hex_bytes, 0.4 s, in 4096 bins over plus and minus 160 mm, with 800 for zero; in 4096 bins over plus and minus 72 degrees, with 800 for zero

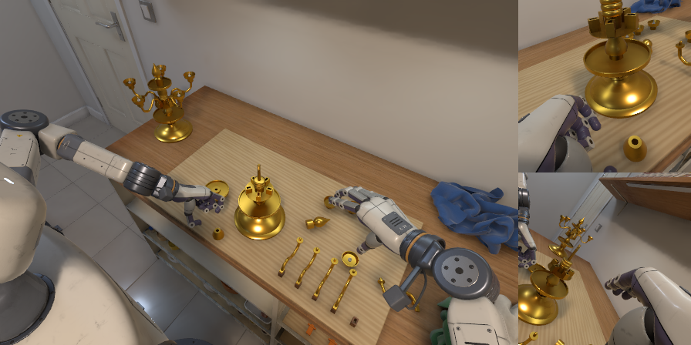R 181 512 321, -27 85 46, -42 -53 73, 96, tips 15 -12 123, 21 106 124, 4 106 125, -13 107 122, -28 104 102. L -151 695 453, 29 89 -35, -78 1 -63, 29, tips 16 -16 107, 16 -78 108, 6 -43 74, -10 -40 66, -21 -39 60. Base. Camera 1603, -1 74 67, 100 1 0

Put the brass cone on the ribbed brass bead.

8008008008008008000008008008008008008008008008008008008008008008008BF80B8D17F48057FBB877FF7E380080381A7FF800800800800800800800800800800800800
